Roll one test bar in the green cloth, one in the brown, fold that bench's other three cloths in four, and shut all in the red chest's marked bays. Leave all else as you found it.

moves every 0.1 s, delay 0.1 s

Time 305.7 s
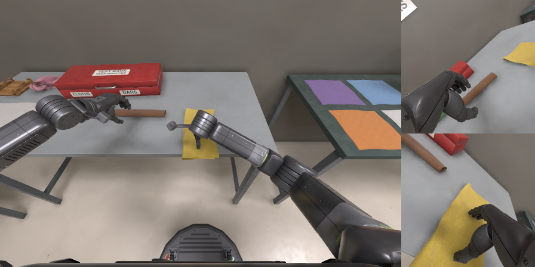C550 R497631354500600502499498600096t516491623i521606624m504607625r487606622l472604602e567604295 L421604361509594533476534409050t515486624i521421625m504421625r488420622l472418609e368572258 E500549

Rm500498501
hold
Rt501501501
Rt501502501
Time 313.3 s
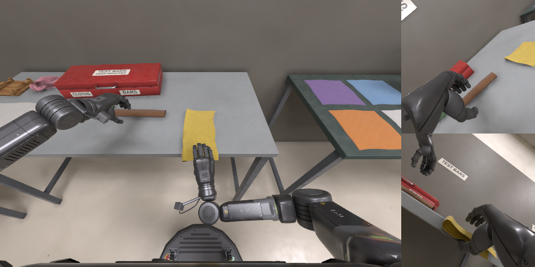C550 R496633332487541590494409540050t515514625i521579625m504579625r487579622l472579609e581617276 L421604361509594533476534409050t515486624i521421625m504421625r488420622l472418609e368572258 E500549

R501496498497500500500t500506500i500495500m500495500r500494500l500495500
R501496498498500500500i500495500m500495500r500494500l500495500
Rt500505500i500495500m500495500r500494500
R501499499499500500500t500505500i500496500m500496500
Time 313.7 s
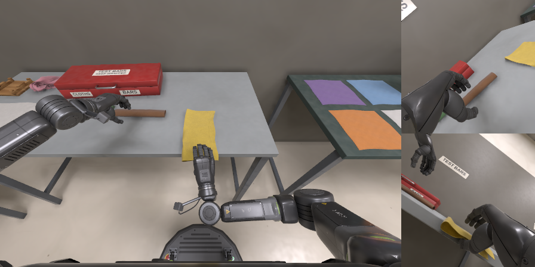C550 R496632331487544589493410544038t515520625i521572625m504573625r487573622l472572609e581617276 L421604361509594533476534409050t515486624i521421625m504421625r488420622l472418609e368572258 E500549

Ri500498500m500499500r500496500l500497500
Rt501514497i500493499m500496499r500494500l500495500
Rt500504499i500498500m500499500r500498500l500498500
Rt500498500i500501500r500502500l500503500
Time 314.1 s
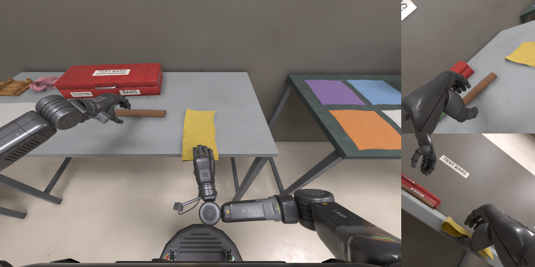C550 R496632331487545588493411545026t515527624i521567625m504569625r487567622l472568609e582617276 L421604361509594533476534409050t515486624i521421625m504421625r488420622l472418609e368572258 E500549

hold
R501499500
R502499501
hold
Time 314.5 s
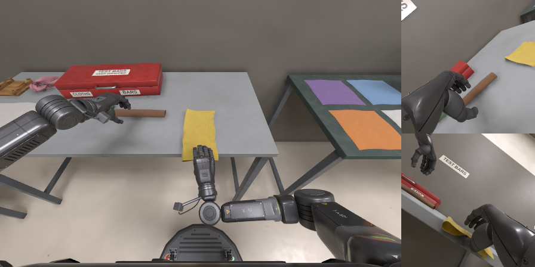C550 R496632331487545588493411545028t515525624i521568625m504568625r487568622l472571609e582617276 L421604361509594533476534409050t515486624i521421625m504421625r488420622l472418609e368572258 E500549

hold
hold
Rt500501500i500499500m500499500r500496499l500496500
R501499499499500500500t500505499i500498499r500494499l500494500
Rt500501500i500498500m500498500r500497500l501498500
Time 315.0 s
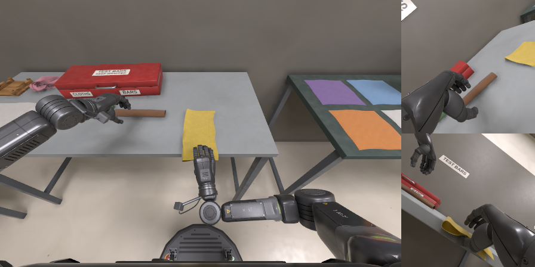C550 R496632331487545588493411545027t515526624i521568625m504568625r487566622l472569609e582617276 L421604361509594533476534409050t515486624i521421625m504421625r488420622l472418609e368572258 E500549

R501499499499500500500t500503501i500496501m500495500r500497500l501496500
Rt500502501i500497501m500495500
Rt500504500i500495500m500495500r500495500l500495500
R501499500t500506500i500494500m500495500l500496500
